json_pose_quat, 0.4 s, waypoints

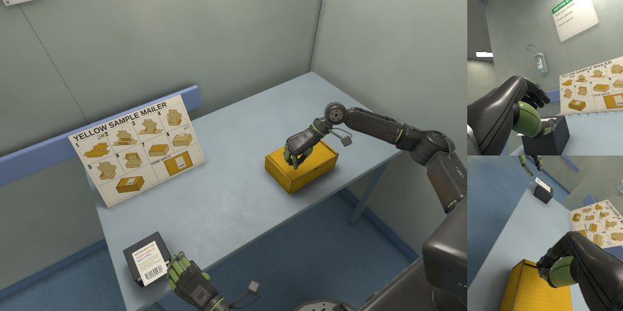R 532 -136 919, 1 11 -99, 20 97 11, 0, tips 13 40 123, 22 48 125, 4 49 125, -12 51 122, -28 53 109. L 436 338 918, 88 0 -47, -43 -39 -81, 31, tips 15 -24 125, 21 -70 125, 4 -70 126, -13 -71 122, -28 -73 109. Base. Camera 102 345 1687, 58 -32 -75, -53 -85 -5
{"right": {"position": [0.532, -0.136, 0.919], "rotation": [0.002, 0.102, 0.993, 0.057], "gripper": 0.000, "thumb": [0.013, 0.040, 0.123], "index": [0.022, 0.048, 0.125], "middle": [0.004, 0.049, 0.125], "ring": [-0.012, 0.051, 0.122], "little": [-0.028, 0.053, 0.109]}, "left": {"position": [0.436, 0.338, 0.918], "rotation": [0.284, -0.715, 0.473, -0.429], "gripper": 0.031, "thumb": [0.015, -0.024, 0.125], "index": [0.021, -0.070, 0.125], "middle": [0.004, -0.070, 0.126], "ring": [-0.013, -0.071, 0.122], "little": [-0.028, -0.073, 0.109]}, "base": [0.000, 0.000, 0.000]}

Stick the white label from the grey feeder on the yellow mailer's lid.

{"right": {"gripper": 0.001, "thumb": [0.015, 0.043, 0.123], "index": [0.022, 0.051, 0.125], "middle": [0.004, 0.049, 0.124]}, "left": {"rotation": [0.285, -0.715, 0.474, -0.428], "ring": [-0.013, -0.071, 0.121], "little": [-0.027, -0.073, 0.109]}, "base": [-0.036, 0.074, 0.011]}
